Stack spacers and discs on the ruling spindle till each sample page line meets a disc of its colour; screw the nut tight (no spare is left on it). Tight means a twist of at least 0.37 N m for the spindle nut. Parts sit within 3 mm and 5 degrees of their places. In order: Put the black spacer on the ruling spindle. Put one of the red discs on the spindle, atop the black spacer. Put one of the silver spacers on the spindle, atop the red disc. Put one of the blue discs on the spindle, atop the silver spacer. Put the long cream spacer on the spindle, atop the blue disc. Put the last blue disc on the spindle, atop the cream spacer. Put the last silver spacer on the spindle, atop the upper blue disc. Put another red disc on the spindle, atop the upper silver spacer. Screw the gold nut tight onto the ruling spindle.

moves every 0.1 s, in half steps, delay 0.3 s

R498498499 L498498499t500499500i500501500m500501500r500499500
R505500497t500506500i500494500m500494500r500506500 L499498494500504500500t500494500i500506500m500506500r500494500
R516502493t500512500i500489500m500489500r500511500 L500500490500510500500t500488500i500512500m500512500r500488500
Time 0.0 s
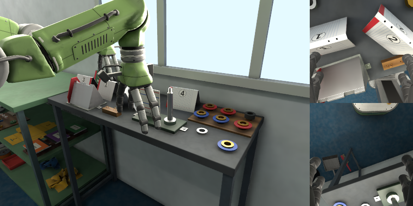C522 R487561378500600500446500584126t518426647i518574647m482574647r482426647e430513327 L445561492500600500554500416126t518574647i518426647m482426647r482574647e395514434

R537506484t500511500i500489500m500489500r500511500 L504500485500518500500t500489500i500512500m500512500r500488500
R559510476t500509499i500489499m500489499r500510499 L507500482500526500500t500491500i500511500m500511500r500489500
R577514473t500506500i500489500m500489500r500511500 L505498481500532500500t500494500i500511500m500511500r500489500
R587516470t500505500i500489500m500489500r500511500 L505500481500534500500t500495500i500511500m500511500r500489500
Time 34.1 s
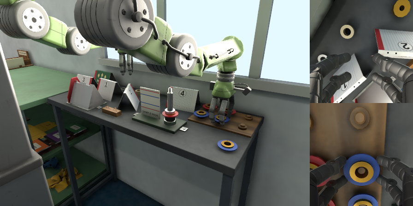C522 R561591430500600500440500420048t519468647i518533647m482533647r482469647e509520373 L464562508500600500501500400034t518525647i518475646m482475646r482525646e427518442

Rr500508498
R499496498m500492499
R499490498
R499482498
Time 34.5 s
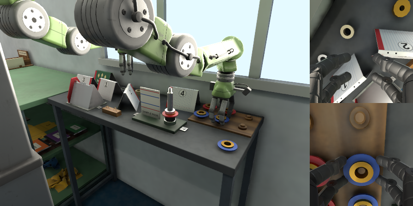C522 R561591430500600500440500420045t519469647i518531646m482531646r482469646e509520373 L464562508500600500501500400034t518525647i518475646m482475646r482525646e427518442

R499476498
R496470498
R486452497
R474434498
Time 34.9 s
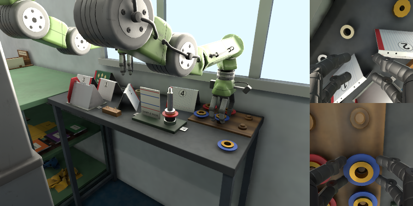C522 R561587430500600500440500420045t519470647i518531646m482531647r482469646e509520373 L464562508500600500501500400034t518525647i518475646m482475646r482525646e427518442

R458422499
R444418499
R436418497
R430422498
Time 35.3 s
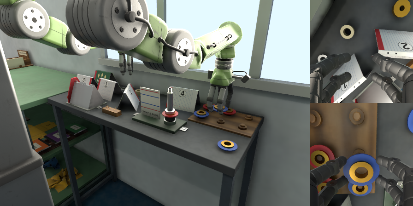C522 R556575430500600501440501420045t519470647i518531646m482531647r482469646e505517371 L464562508500600500501500400034t518525647i518475646m482475646r482525646e427518442

R425430499
R418438499498498501500
R410450497
R404464496
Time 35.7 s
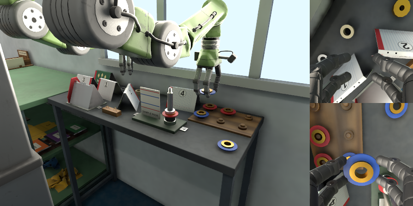C522 R542559430501600501440501420045t519470647i518531646m482531647r482469646e498512367 L464562508500600500501500400034t518525647i518475646m482475646r482525646e427518442

R406484495
R412498498
R434504498
R460506498
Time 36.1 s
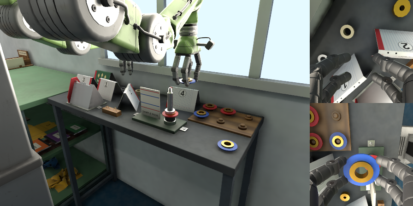C522 R523551429501600500441501420045t519470647i518531646m482531647r482469646e491510362 L464562508500600500501500400034t518525647i518475646m482475646r482525646e427518442

R482504498
R493502497
hold
hold
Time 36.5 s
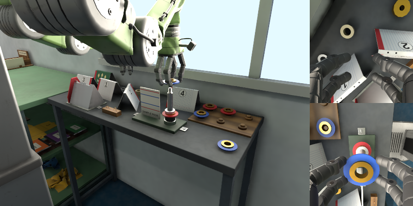C522 R513553429500600500441500420045t519470647i518531646m482531647r482469646e488511359 L464562508500600500501500400034t518525647i518475646m482475646r482525646e427518442

hold
hold
R499510498
R502522499
R502532499
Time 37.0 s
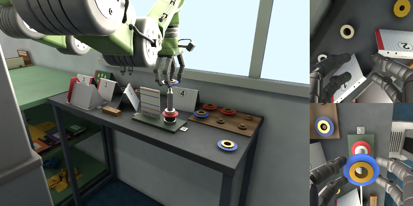C522 R513553429500600500441500420045t519470647i518531646m482531647r482469646e488512359 L464562508500600500501500400034t518525647i518475646m482475646r482525646e427518442

R499536498
R499542498
R501548497
R501560497e497522492
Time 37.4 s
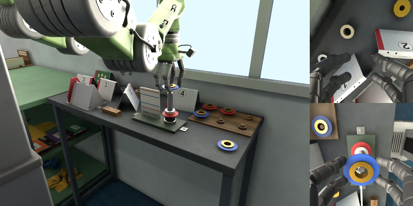C522 R513561429500600500441500420045t519470647i518531646m482531647r482469646e488515359 L464562508500600500501500400034t518525647i518475646m482475646r482525646e427518442

R499568498t500505499i500494499m500494499r500506499
R499560498t500501500i500498500m500498500r500502500
R501540497t500499500i500501500m500501500r500499500
R499520496t500498500i500501500m500501500r500499500
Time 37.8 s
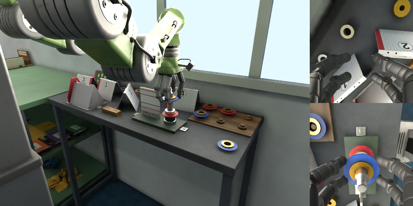C522 R513572429500600499441499420045t519470647i518531646m482531647r482469646e487521357 L464562508500600500501500400034t518525647i518475646m482475646r482525646e427518442

Rt500498500i500502500m500502500r500498500
R499498498t500498500i500502500m500502500r500498500
Rt500495500i500505500m500505500r500495500
Ri500504500m500504500r500496500
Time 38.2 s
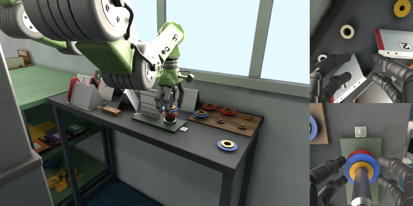C522 R513578429500600500441500420050t519467647i518533647m482533647r482467647e487523357 L464562508500600500501500400034t518525647i518475646m482475646r482525646e427518442

hold
R501496497 L499498498500504500500
R499482498 L499498498500516500500
R499462498 L499498498500534500500
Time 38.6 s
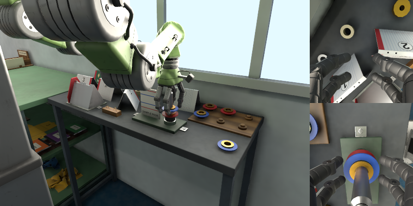C522 R513578429500600500441500420058t519463647i518537647m482537647r482463647e487523357 L464562508500600500501500400034t518525647i518475646m482475646r482525646e427518442

R498436497 L501498497500556500500
R499418496 L499500496500574500500
R502418496 L498500497500588500500e502516503
R509434492 L499498498500596500500
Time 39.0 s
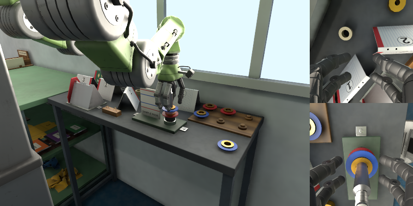C522 R513568429500600500441500420059t519463647i518537647m482537647r482463647e487520357 L464562508500600500470500405034t518525647i518475646m482475646r482525646e427518443

R525458479 L500498500500598500500
R546478465 L501498497500600500500
R565500450 L501498497502600499500e500502500
R578514440 L501498497500594500500
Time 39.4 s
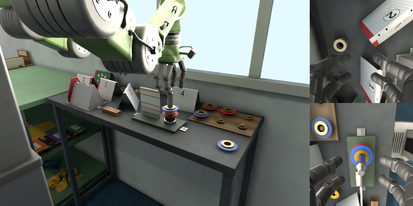C522 R515556427500600500441500420059t519463647i518537647m482537647r482463647e488514358 L464562508500600500420500440034t518525647i518475646m482475646r482525646e427521443

R581522435 L498498497500574500500
R581526435 L502502499500554500500
R583524436 L509508506500534500500e508498509
R584524438 L517518515500522500500e510494512
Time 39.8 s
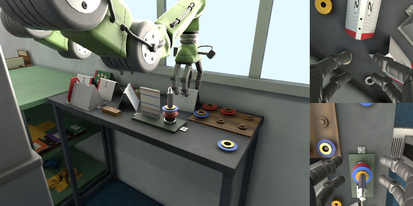C522 R533559414499600500441500420059t519463647i518537647m482537647r482463647e489513353 L464562508500600500400500507034t518525647i518475646m482475646r482525646e427522443

R584526438 L524530522500524500500
R581526437 L529540526502532499500
R579524441 L530542528502536499500
R567522449 L528544525502536499500
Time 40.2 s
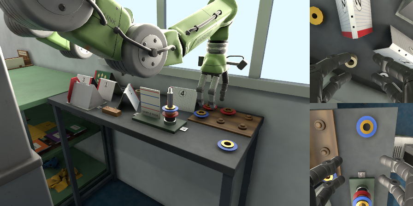C522 R551565400499600500441500420059t519463647i518537647m482537647r482463647e492515353 L468567512500600499404500528034t518525647i518475646m482475646r482525646e430522446

R549516461 L524546522502534499500
R528510477 L518548517502532499500
R512504490 L508542509502524499500
L502530503502514499500
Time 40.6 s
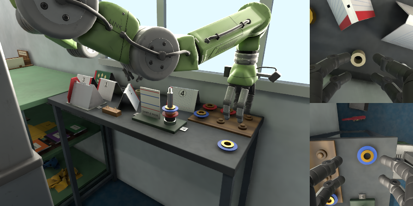C522 R564569391499600500441500420059t519463647i518537647m482537647r482463647e497516353 L474577517500600499414500552034t518525647i518475646m482475646r482525646e433522451

L500514500502506499500
hold
hold
hold
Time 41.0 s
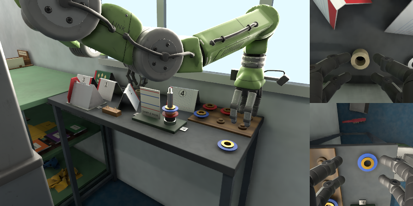C522 R565570390500600500441500420059t519463647i518537647m482537647r482463647e498516353 L475583518500600500420500560034t518525647i518475646m482475646r482525646e435522453

R499498498
L499500498
L499508498
L502516499
L503526498
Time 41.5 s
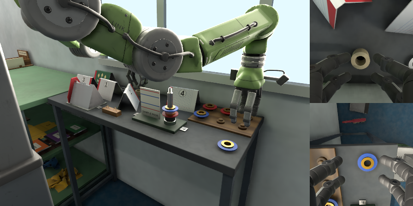C522 R565569390500600500441500420059t519463647i518537647m482537647r482463647e498516353 L475583518500600500420500560034t518525647i518475646m482475646r482525646e434522452

L502530499t500499500i500501500m500501500r500499500
L499528498t500495500i500505500m500505500r500495500
L499522498
L498512497t500495500i500505500m500505500r500495500
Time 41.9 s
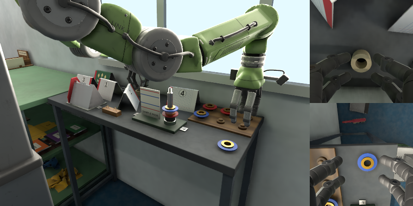C522 R565569390500600500441500420059t519463647i518537647m482537647r482463647e498516353 L476589518500600500420500560033t518525647i518476646m482476646r482524646e435522453

L499502498t500495500i500505500m500505500r500495500
Lt500495500i500505500m500505500r500495500
Lt500495500i500505500m500505500r500495500
Lt500499500i500505500m500502500r500495500
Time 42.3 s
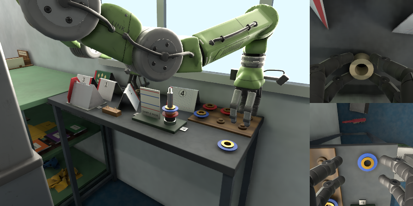C522 R565569390500600500441500420059t519463647i518537647m482537647r482463647e498516353 L476592518500600500420500560022t518519647i518481646m482481646r482519646e435523453

Lt500498499i500503499m500503499r500497499
Lt500494498i500508497m500508497r500493497
Lt500493497m500509496r500492496
Lm500508497
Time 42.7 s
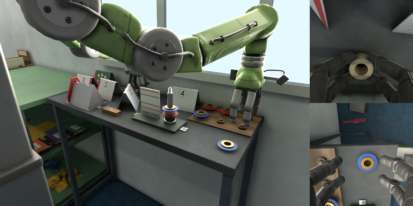C522 R565569390500600500441500420059t519463647i518537647m482537647r482463647e498516353 L476591518500600500420500560018t518517647i518483647m482483647r482516647e435523453

Lr500493498
Lt500495498i500508497
L499492498
L499484498
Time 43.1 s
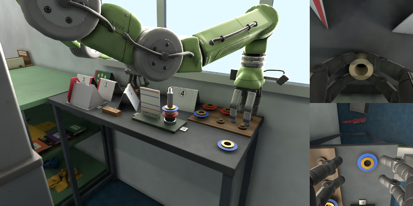C522 R565569390500600500441500420059t519463647i518537647m482537647r482463647e498516353 L476592518500600500420500560015t519515646i518484647m482484646r482515646e435523453

L499476498
L499468496500498500500
L511458481500492500500
L524444460500484500500
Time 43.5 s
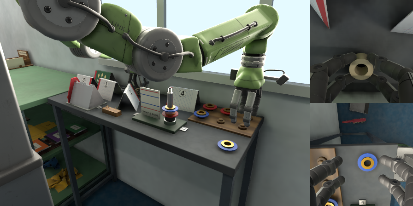C522 R565569390500600500441500420059t519463647i518537647m482537647r482463647e498516353 L476589518500600500420500560015t519516646i518484646m482484646r482516646e435523453

L539442439500478500500
L549448425498474501500
L552452415498472501500
L553454413498472501500
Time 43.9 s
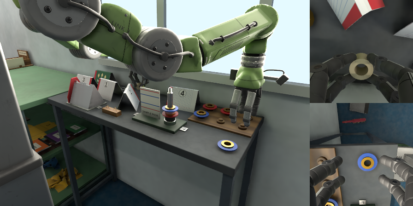C522 R565569391500600500441500420059t519463647i518537647m482537647r482463647e498516353 L481578511501600501414500551015t519516646i518484646m482484646r482516646e436523448

L549458410498472501500e514496462
L546456410497470499500e514498467
L541456406497470499500
L538456405497472499500
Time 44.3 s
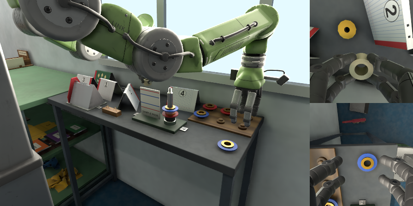C522 R565569390500600500441500420059t519463647i518537647m482537647r482463647e498516353 L493568491500600501404500529015t519516646i518484646m482484646r482516646e438523439

L535458403498472501500
L531456401498472501500
L526456401497472499500
L523456401497472499500
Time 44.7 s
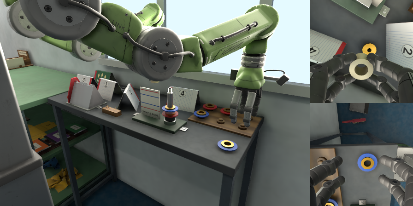C522 R565569390500600500441500420059t519463647i518537647m482537647r482463647e498516353 L501559473500600501401500511015t519516646i518484646m482484646r482516646e440520431

L521462398498470501500
L521468398498470501500
L524480398499472498500
L527494403499474498500
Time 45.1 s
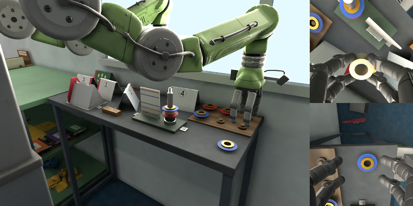C522 R565569390500600500441500420059t519463647i518537647m482537647r482463647e498516353 L506550452500600501400500490015t519516646i518484646m482484646r482516646e439513422

L522504424498478501500
L516504451498486501500
L508504476
L501502490499498498500
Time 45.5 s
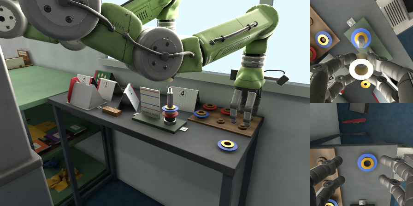C522 R565569390500600500441500420059t519463647i518537647m482537647r482463647e498516353 L512548432500600501404500471015t519516646i518484646m482484646r482516646e440509416

L496500498
hold
hold
hold
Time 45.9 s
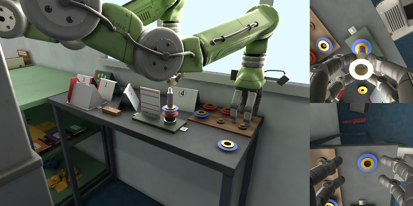C522 R565569390500600500441500420059t519463647i518537647m482537647r482463647e498516353 L513549429500600500405500468015t519516646i518484646m482484646r482516646e440509415

hold
L498498501
L497498502
hold
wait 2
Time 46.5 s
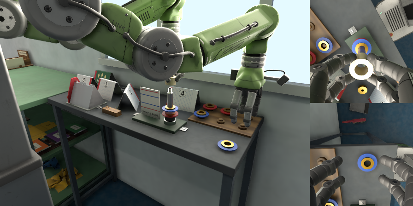C522 R565569390500600500441500420059t519463647i518537647m482537647r482463647e498516353 L513549429500600500405500468015t519516646i518484646m482484646r482516646e440509415

L497510499
L497522499
L497530499e496510501
L497534499e494510499
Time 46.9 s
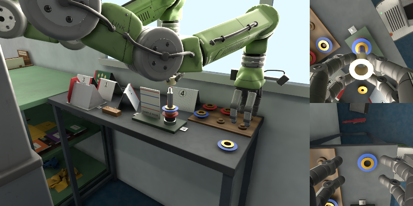C522 R565569390500600500441500420059t519463647i518537647m482537647r482463647e498516353 L513551429500600500405500468015t519516646i518484646m482484646r482516646e440509415

L497536499i501507497m501507498r501492497
L497540499
L497550499
L497562499t499496499i501506498m501505498r501494498
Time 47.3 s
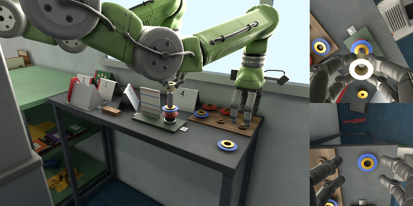C522 R565569390500600500441500420059t519463647i518537647m482537647r482463647e498516353 L513558429500600500405500469015t519516646i518484646m482484646r482515646e439512415

L498554501t500499500i500502500m500502500r500498500
L497538499t500501500i500499500m500499500r500501500
L497518499t500501500i500499500m500499500r500501500
Lt500502500i500498500m500498500r500502500
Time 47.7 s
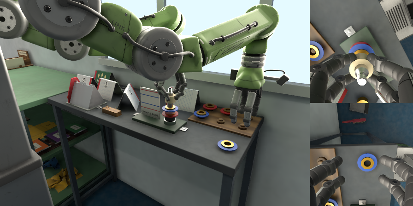C522 R565569390500600500441500420059t519463647i518537647m482537647r482463647e498516353 L513569430500600500405500468016t518516647i518484646m482484646r482516646e438518415

Lt500502500i500497500m500497500r500502500
Lt500506500i500494500m500493500r500506500
Lt500506500i500493500m500493500r500507500
Lt500505500
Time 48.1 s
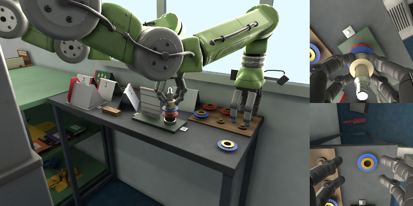C522 R565569390500600500441500420059t519463647i518537647m482537647r482463647e498516353 L513572430500600500405500468021t519519647i518481646m482481646r482518647e438519415

hold
hold
hold
L497494499
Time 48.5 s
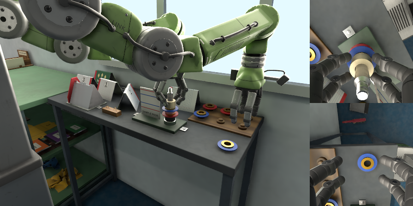C522 R565569390500600500441500420059t519463647i518537647m482537647r482463647e498516353 L513572430500600500405500468033t519525647i518475646m482475647r482525647e438519415

L497484499
R495498503 L497466499
R492498513 L497438499
R485500532 L495420503500502500500
R475504557 L489422512500506500500
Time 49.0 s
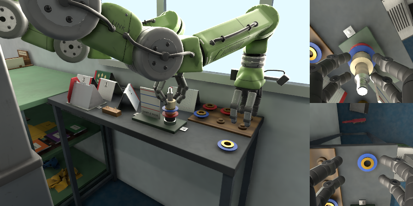C522 R565569391500600500441500420059t519463647i518537647m482537647r482463647e498516353 L513568430500600500405500468033t519525647i518475646m482475647r482525647e438517415

R468506576 L482438526498514501500
R463510589 L470460549498522501500
R462510595 L458482568500526500500
R460510596 L448502582500528500500e474500519
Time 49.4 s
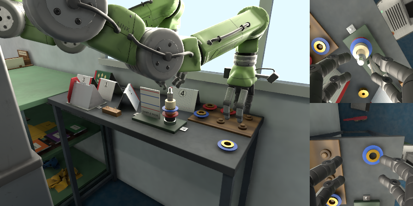C522 R561570401500600500441500420059t519463647i518537647m482537647r482463647e499517357 L511553432501600500404501473034t519525647i518475646m482475647r482525647e438510416

R460510596 L444510587501530502500e473500518
R459512594 L443516585501530502500
R461514590 L444516587500530500500
R467522581 L444516587500530500500
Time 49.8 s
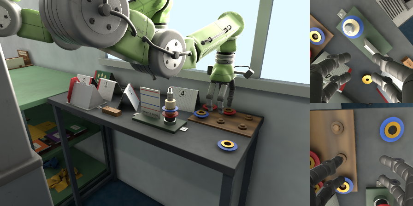C522 R553573422500600499441499420059t519463647i518537647m482537647r482463647e501518366 L501552449500600500400500494034t519525647i518475646m482475647r482525647e433509420

R473532565 L446516586503528501500
R484532537 L446516586503528501500
R493524514 L446516586503530501500
R497512502 L445516584503530501500
